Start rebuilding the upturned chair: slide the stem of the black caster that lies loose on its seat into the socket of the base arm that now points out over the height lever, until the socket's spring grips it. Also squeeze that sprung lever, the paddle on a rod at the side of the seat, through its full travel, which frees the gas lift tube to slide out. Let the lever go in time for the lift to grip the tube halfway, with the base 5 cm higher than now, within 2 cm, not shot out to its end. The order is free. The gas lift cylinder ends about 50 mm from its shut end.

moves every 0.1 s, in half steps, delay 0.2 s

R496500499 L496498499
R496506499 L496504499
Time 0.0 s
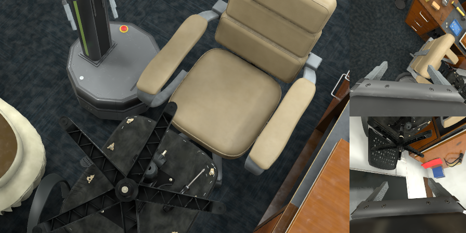C567 R460783439531557424593496535110e370760477 L628816635524595477499477403110e544777660

R496520499e502518499 L496516499e500518500
R497532499e501534504 L496530499e499532498
R497534499e502536506 L496534499e499536498
R496524499e501526504 L496522499e499524498
R496512499 L496508499
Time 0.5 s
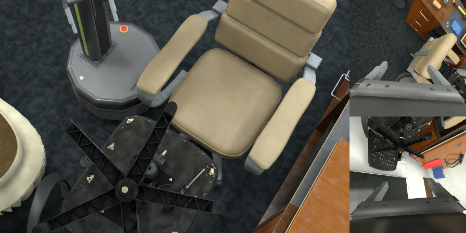C567 R460788439531557424593496535110e370764477 L628821635523595477499477403110e544781660

hold
hold
hold
R497502499502500499460
R501506497504502499460
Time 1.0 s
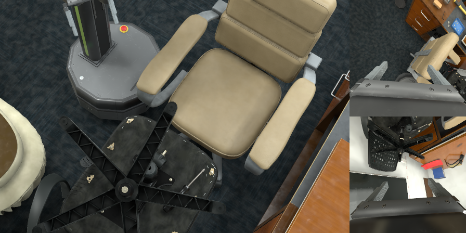C567 R459791439531557424593496535110e370767477 L628823635524595477499477403110e544785660

R507516496508504497460
R515530495517506494500
R523542492525510494460
R530550490529512492460
R531554492531512492460
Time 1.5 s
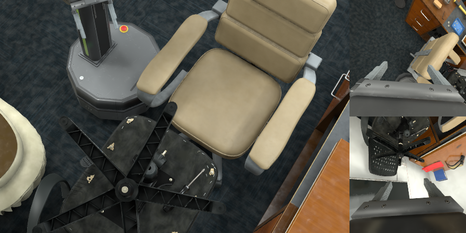C567 R463796438530563428595490531080e372765476 L628824635524595477499477403110e544785660

R531554492533512491460
R531552492534512493460
R529552492534512493470
R530552494534514493500
R530550494534514493500
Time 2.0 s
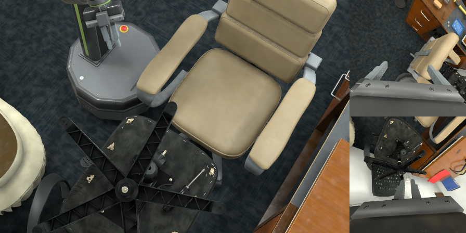C567 R472810435527580447596477514008e384757469 L628823635524595477499477403110e544785660

R528550495532512494500
R528550495531512492500
R525550494533514491500
R523552494533514491500
R524552496531514492500
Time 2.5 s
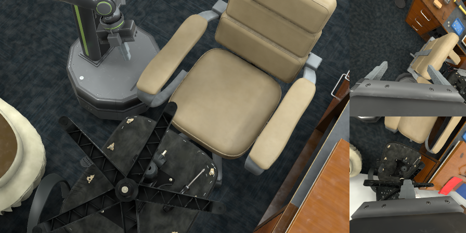C567 R481825434528592471595469493000e395754460 L628824635524595477499477403110e544785660

R522552497531516492500
R520552497531516492500
R518552498530516490500
R516552499528518491500
R514554497528520489500
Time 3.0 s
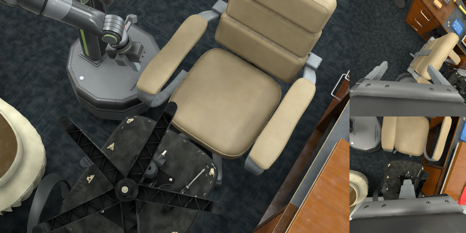C567 R489840433532595495590468469000e404757450 L628824635523595477499477403110e544785661

R512554498528520489500
R508554497527520487500
R504554494525520485500
R500554494523522486500
R496554493523524486500
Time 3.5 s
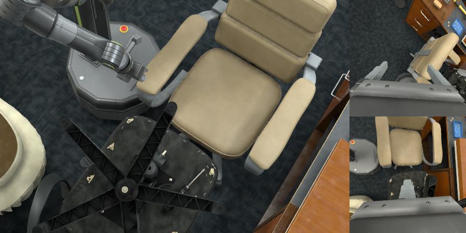C567 R493855432543589513578470445000e409764439 L628824635523595477499477403110e544785661

R491554492520524483500
R488552489517524482500
R482550491517526482500
R478550490515526482500
R476548491513526483500e437586489
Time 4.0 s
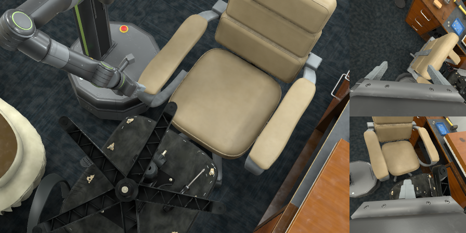C567 R492870430560578518558473424000e403780429 L628823635523595477499477403110e544785661

R477542493513526483500e438584497
R480532496511524484500e461554503
R480526496506520487500e478528503
R479526494503520491500e475530506
R475528494504524488500
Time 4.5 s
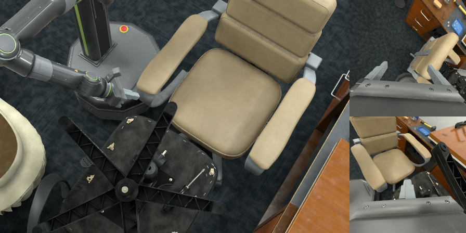C567 R487882428576565511534475409000e389801427 L628823635524595478499477403110e544785660

R470530493506528485500 L496498501
R466528492505532484500
R465528490504534486500
R466528488504534486500
R469526489504534488500
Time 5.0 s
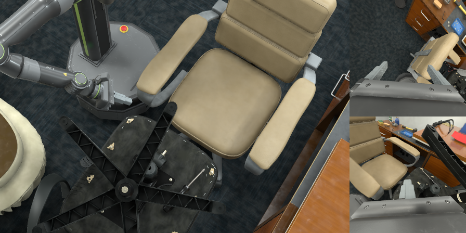C567 R480891426584554492506477403000e376817433 L628823635524595478499477403110e544785660

R466526488505534490500
R466526486503534491500
R465528484504534492500
R465528482506536494500
R464530480507536496500
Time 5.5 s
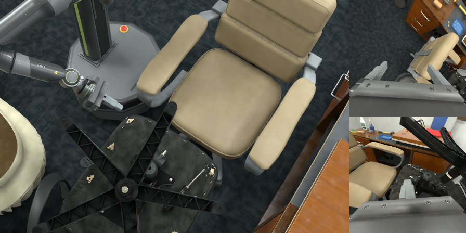C567 R472899422582546466472482406000e362839448 L628823635523595478499477403110e544785660

R464534480508536497500
R463536478509536497500
R465538476512534498500
R465540472513534500500
R465542470513534500500
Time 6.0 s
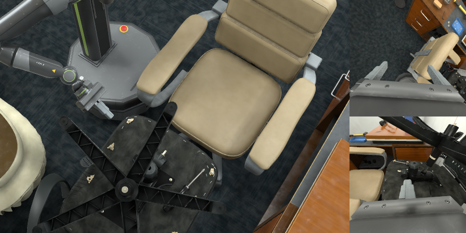C567 R462908417568547444441491420000e358856464 L628823635524595477499477403110e544785660

R465544470513534502500
R466546469513534502500
R468546466513534502500
R469546464514534504500
R469546464512534504500
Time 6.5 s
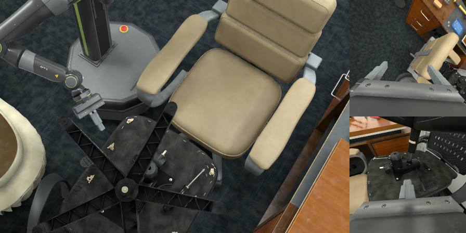C567 R453920408547556432418499442000e361868471 L628824635524595477499477403110e544785660

R469544464512534504500
R470540466511532503500
R473534469509530503500
R480526477507524502500
R487514487503514501500
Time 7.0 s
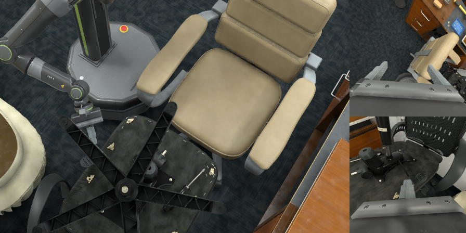C567 R445932399523565427404501470000e369877471 L628824635524595477499477403110e544785660

R492506494501508502500
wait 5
R497500499
hold
hold
R501516472
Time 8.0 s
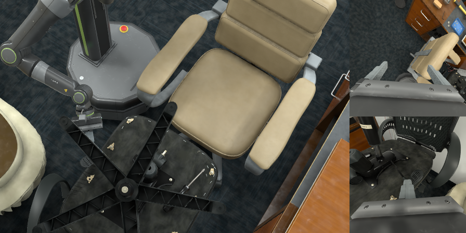C567 R443935396515567427402500480000e372881470 L628824635524595477499477403110e544785660

R504544450
R497602478
R487632517
R495526510
R503410484
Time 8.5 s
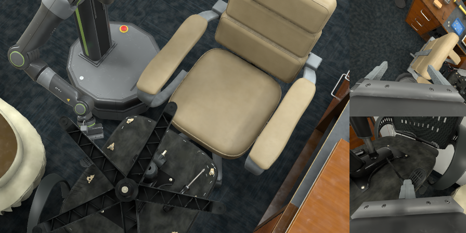C567 R443951390515567427402500480000e379887470 L628823635523595478499477403110e544785660

R508418479
R503470491
R500494500502500499500
hold
hold
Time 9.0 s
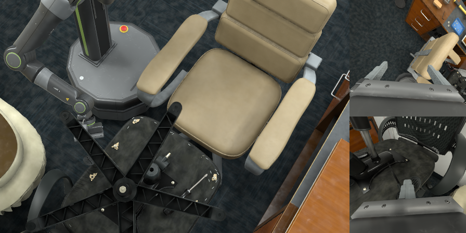C567 R444940388515567427402500480000e377884467 L628823634523595478499477403110e544785660

hold
hold
hold
hold
hold
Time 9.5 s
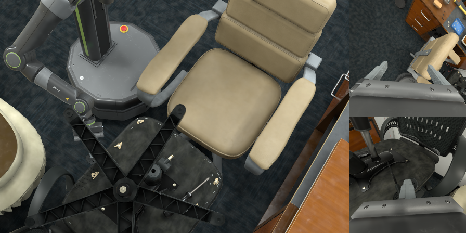C567 R444940389515567427402500480000e377883466 L628823635524595477499477403110e544784660

R509492501498504501540
R522484503498510501540
R544474504498518501540
R565466506498524501540
R580464507500530500540
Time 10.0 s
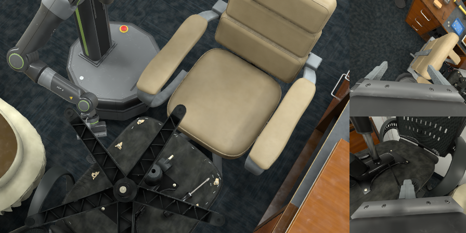C567 R448938389511567426401500485000e379885467 L628823635524595477499477403110e544785660

R589468508502534499540
R594472509502536499540
R595476508502536499540
R595480508502536499534
R595482508504536501500
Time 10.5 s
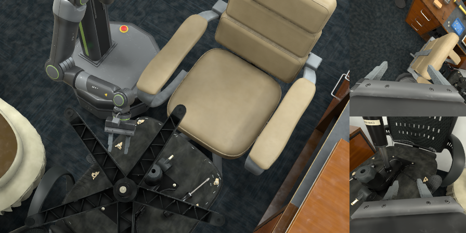C567 R472929391488567427401500516058e410902466 L628824635524595478499477403110e544785660

R597484506504536501500
R597486501503536501500
R596490496503534501500
R592492491504534501500
R580490488506532500500
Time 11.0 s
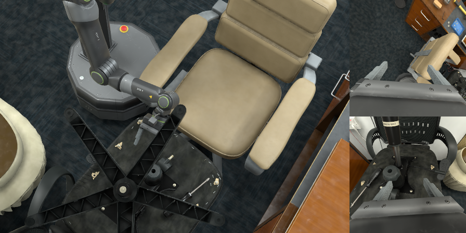C567 R499925392464569437412498548085e453901464 L629824635524595477499477403110e544785660

R566490489506526498500
R544492492506518498500
R522494497504510499500
R506496498
hold
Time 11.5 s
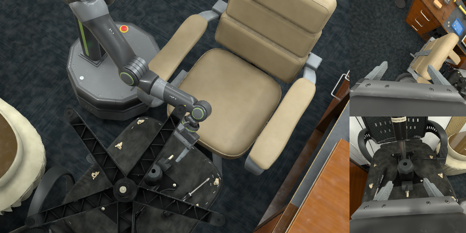C567 R518922390449571451427495568085e481883455 L629824635523595477499477403110e544785660

R497500499
hold
hold
hold
R496508501e504502499 L492506501e501506497
R496522501e504518499 L492522501e501520497
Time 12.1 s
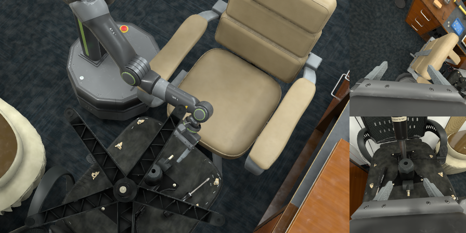C567 R518923389449571452427495568085e483881454 L629823635523595477499477403110e544785661

R498538501e506530498 L492538501e501536497
R497548499e506536498 L494548500e503548501
R497546499e506536498 L493546498e501548502
R498542501e504536499 L492542501e500542500
R498538501e504536499 L492538501e499536498
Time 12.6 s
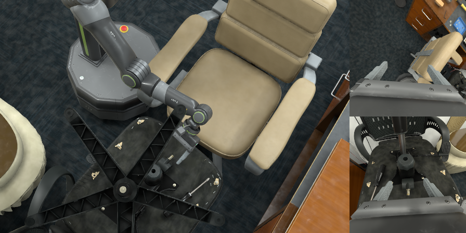C567 R518931389449571452427495568085e483887454 L629831635524595477499477403110e544793661

R496538499e504536499 L492538501e499536498
R496536499e504534499 L492536501e499534496
R498534501e504534499 L492532501e498528494
R498522501e503532497 L492522501e498514488
Re503516497
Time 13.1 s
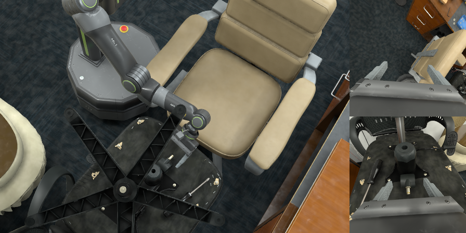C567 R518942389449571452427495568085e483898454 L629843635524595477499477403110e545805662

hold
hold
hold
hold
hold
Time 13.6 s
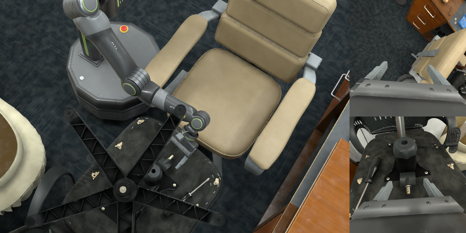C567 R518945389449571452427495568085e483903454 L628846635524595477499477403110e544808661

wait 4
R492510496499502498479
R488524489
R480538484
R477544480
R477540482
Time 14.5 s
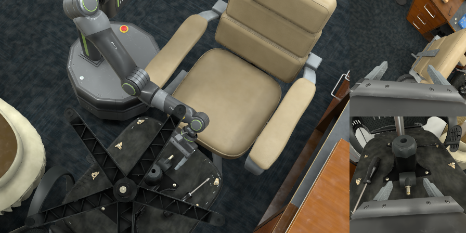C567 R517947388449572452428495569085e483903454 L628846635523595477499477403110e544808661

R481532487502502499500
R487522492
R492512494
R493504498
hold
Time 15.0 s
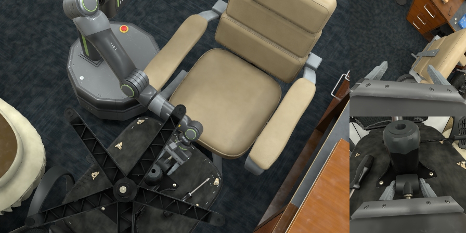C567 R513957384449572453429495570064e482902452 L628846635523595477499477403110e544808661

hold
R497498499500500500460
R497500499500500500460
R498498501500500500460
hold
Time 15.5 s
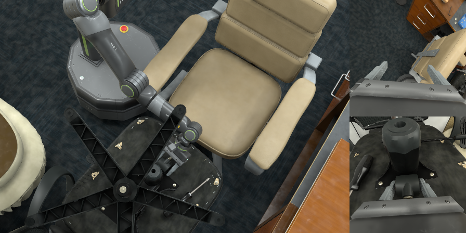C567 R512958384449572453428495570064e482902451 L628846635523595477499477403110e544808661

hold
R496500501499498498460
R496500501499500498490
R496500501500500500490
R498500501500500500490
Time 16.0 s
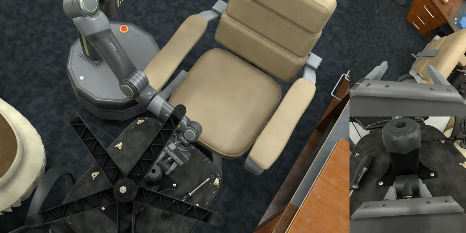C567 R512958384450572452428495569049e481902452 L628846635523595477499477403110e544808661

hold
hold
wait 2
R501492502
R504484505
R509466509
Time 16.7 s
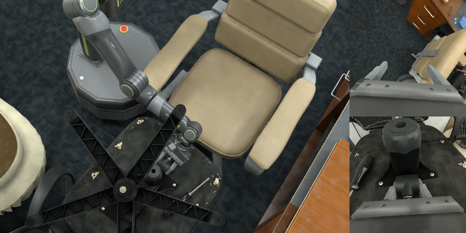C567 R512958384449572452428495569049e482902452 L628846635523595477499477403110e544808661

R513448513
R512436517500498500500
R509436522499494498500
R499448530497488497500
R485462537496482495500
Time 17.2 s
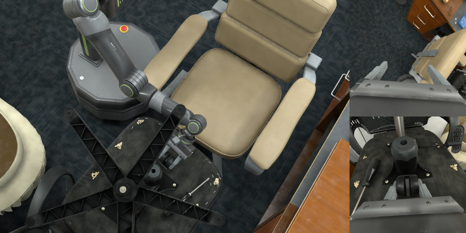C567 R516946387451572452427496568049e481904453 L628846635523595477499477403110e544808661

R463476542497474491500
R444484542496470489500
R426486537499470490500
R416488532501468489500
R410490526501468489500
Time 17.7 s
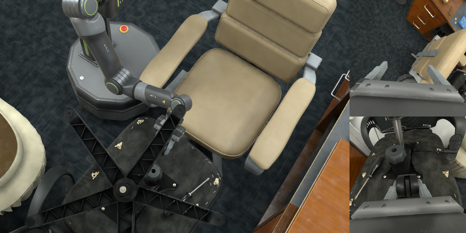C567 R507938398469574440414504550049e465919462 L628846635523595477499477403110e544808661

R404488523501468491500
R404486523499468492500
R403486526497466492500
R404486528498466494500
R406484529498468494500
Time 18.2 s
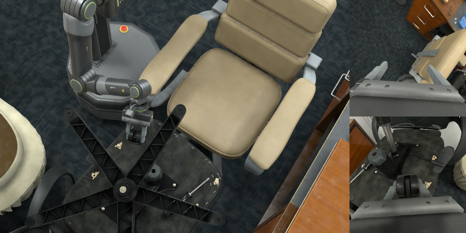C567 R482934406495576435403512522049e429927466 L628846635523595477499477403110e544808661

R416484532499470496500
R427486533501472497500
R447492526504480499500
R468496517502488499500
R485498507502494499500
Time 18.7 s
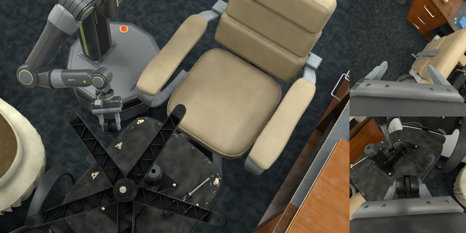C567 R460930415517575436402516493049e383908461 L628846635524595477499477403110e544807660

hold
hold
hold
R498498501
R498494501 L496494499
R498488501e503494501 L496488499e499488498
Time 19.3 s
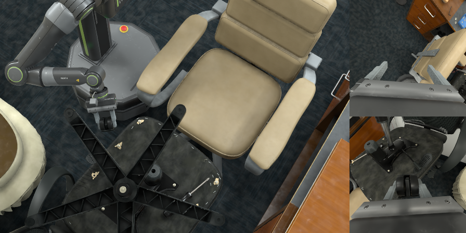C567 R457930416519576438402516489049e375898458 L628846635524595478499477403110e544807660

R498480501e504486505 L496480501e500480500
R498474501e504478505 L496472501e500472500
R497466499e503470501 L496466501e500466500
R497460499e502462499 L497458499e499458498
R497454499e501456496 L497452499e499450496
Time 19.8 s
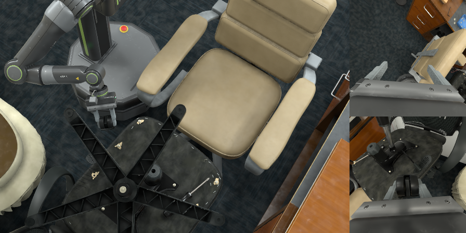C567 R458926416519576438402516489049e375895458 L628842635523595477499477403110e544803660

R498448501e501450491 L496446501e499446492
R498446501e501450489 L496446501e500446494
R497450499e500454494 L496450501e499452496
R497456499e500460500 L496456499e500456500
R498456501e502460499 L496456499e499454498
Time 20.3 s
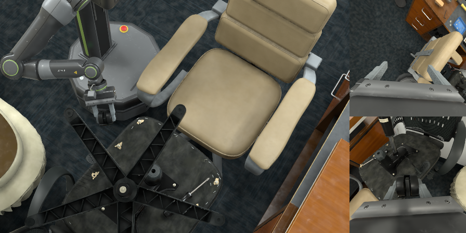C567 R458913416519576438402516490049e375881457 L628829635524595477499477403110e544790659

R496458501e501462502 L496458501e499458498
R498458501e501462502 L496458501e499458498
R497456499e502460499 L496456499e499456498
R497458499e503462501 L496458499e500458500
R498458501e501462502 L496456501e499456498
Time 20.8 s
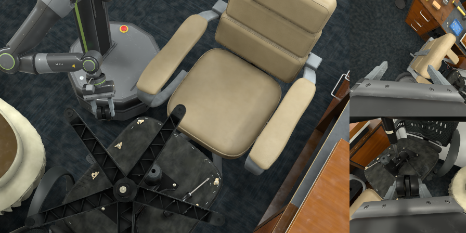C567 R458901416519576438402516489049e375870457 L628817635523595477499477403110e544778659

R498458501e501462502 L496458501e499458498
R496456499e502460499 L496456501e499456498
R496458499e501462502 L496458499e500458500
R498456501e503460501 L496456499e499456498
R498454501e502460499 L496454499e499454498
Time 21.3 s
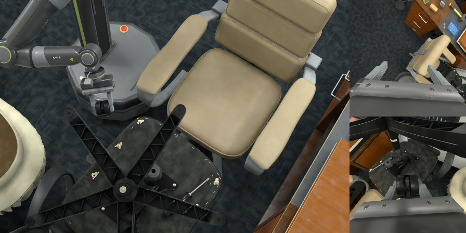C567 R458890416519576437402516490049e375858457 L628805635523595477499477403110e544767659

R497454499e501458497 L496452501e499452496
R497458499e501462502 L496458501e500458500
R498456501e502460499 L496456499e499456498
R496458501e501462502 L496458499e499456498
R496456501e502460499 L496454501e499454498
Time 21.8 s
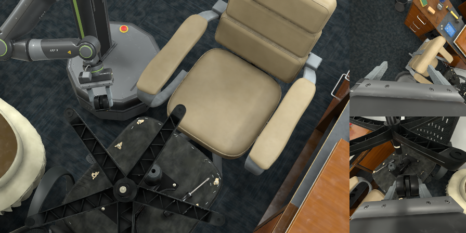C567 R458878416519576437402516489049e375846457 L628793635524595478499477403110e544755659

R497456499e502460499 L496456501e499456498
R497456499e502460499 L496456501e499456498
R498458501e503462501 L496456499e500458500
R496456501e502460499 L496454499e499456498
R496456499e502460499 L496456499e499456498
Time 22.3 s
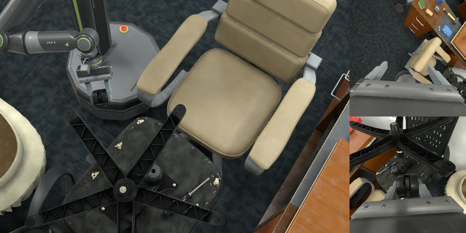C567 R458866416519576437402516490049e375834457 L628782635524595477499477403110e544743659

R497458499e503462501 L496458501e500456500
R498460501e503464503 L496458501e500460500
R498462501e502466506 L496462499e501464502
R496468501e503472514 L496468499e502470506
R496476501e503482509 L494476502e501478504
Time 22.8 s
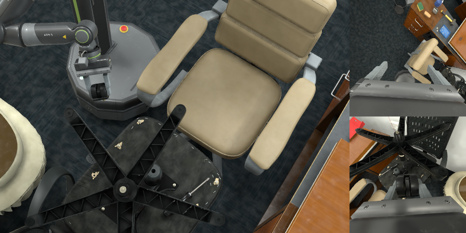C567 R458854416519576438402516490049e375823457 L628770635524595477499477403110e544731659

R498484501e503490503 L494484502e500486500
R497492499
hold
hold
hold
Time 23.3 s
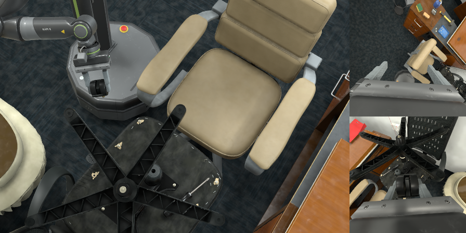C567 R458849416519576437402516489049e375817459 L628765635524595477499477403110e544726661

hold
R487498494498500501500
R478496484
R463496470
R450496458
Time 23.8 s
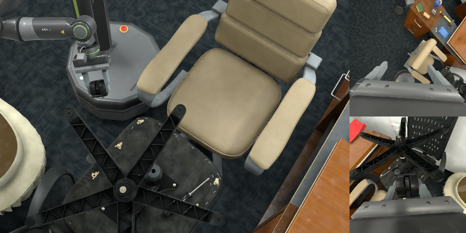C567 R457849416519575437402516489049e374816458 L628765635523595477499477403110e544726661

R444494453
R448494456
R463494470
R478496484
R489496493
